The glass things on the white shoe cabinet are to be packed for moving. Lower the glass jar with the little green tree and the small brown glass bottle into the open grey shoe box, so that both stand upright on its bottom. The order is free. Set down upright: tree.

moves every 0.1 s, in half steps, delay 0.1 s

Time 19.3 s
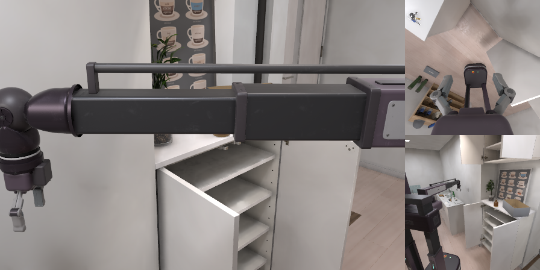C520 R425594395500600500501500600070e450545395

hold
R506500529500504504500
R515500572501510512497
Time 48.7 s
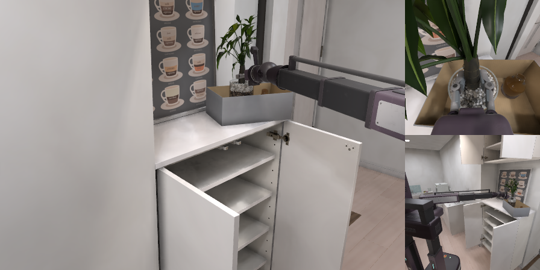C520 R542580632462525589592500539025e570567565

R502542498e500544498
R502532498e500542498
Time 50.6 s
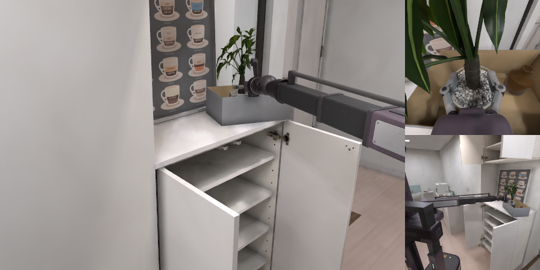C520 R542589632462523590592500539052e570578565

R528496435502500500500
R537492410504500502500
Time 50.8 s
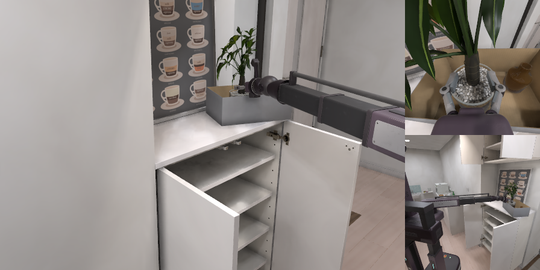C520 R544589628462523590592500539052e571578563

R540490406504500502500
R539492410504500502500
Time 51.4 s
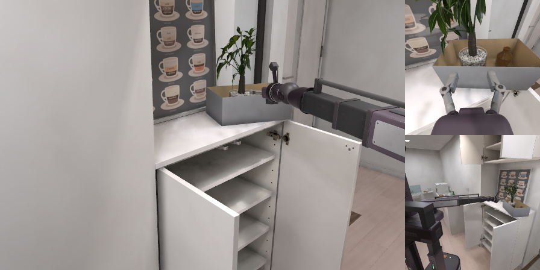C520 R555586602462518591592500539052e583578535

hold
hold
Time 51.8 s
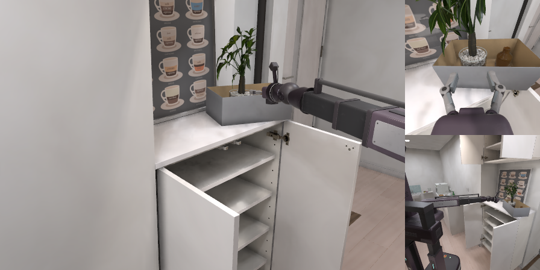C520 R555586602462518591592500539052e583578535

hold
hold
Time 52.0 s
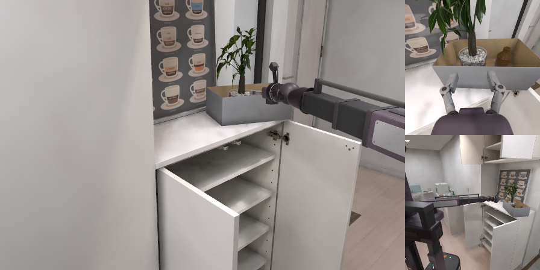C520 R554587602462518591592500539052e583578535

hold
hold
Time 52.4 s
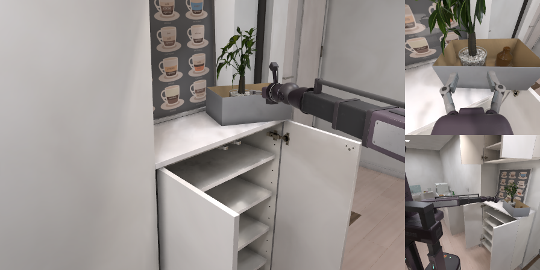C520 R554586602462518591592500539052e583578535

hold
hold
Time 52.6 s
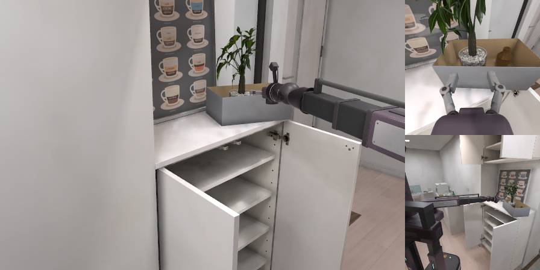C520 R555586602462518591592500539052e583578535

done
